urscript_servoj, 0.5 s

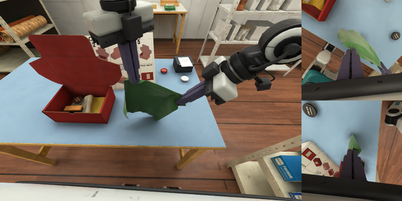R joints 123 54 -117 125 -69 49 -10, 402 -93 187, 16 50 -85, -95 30 0, 2. L joints 120 26 -93 98 119 -93 117, 405 67 279, 0 -5 -100, 69 -72 4, 3. Torso joints 327. Base. Head 3 50. Camera 146 4 491, 64 3 -77, 5 -100 0
servoj([2.1552, 0.9437, -2.0380, 2.1834, -1.1989, 0.8615, -0.1702]) # right
rq_move(251) # right
servoj([2.1021, 0.4500, -1.6318, 1.7068, 2.0786, -1.6293, 2.0377]) # left
rq_move(250) # left
set_torso([0.327])
set_base([0.000, 0.000, 0.0000])
set_head([0.0522, 0.8809])

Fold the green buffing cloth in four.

servoj([2.2277, 0.8949, -1.9683, 2.1389, -1.0548, 1.0909, -0.2879]) # right
rq_move(255) # right
servoj([2.0871, 0.5058, -1.5884, 1.8461, 2.0775, -1.6166, 1.8281]) # left
rq_move(255) # left
set_base([0.000, 0.000, -0.0003])
set_head([0.0539, 0.8806])
